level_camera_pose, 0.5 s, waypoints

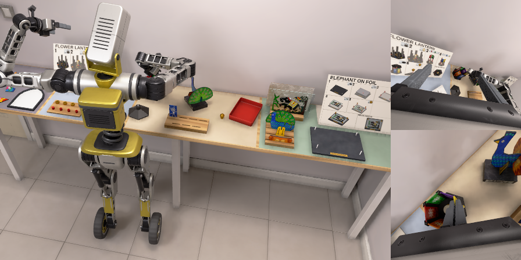R -187 1214 1756, 39 83 40, 72 0 -69, 2. L -657 847 1613, 51 51 69, 85 -40 -34, 110. Base. Camera 1376, 2 69 73, 100 -3 0
R453803689539583540572500431002 L336712653551551569585460466110 B500500500

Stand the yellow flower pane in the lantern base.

R453815689538583540572500431000
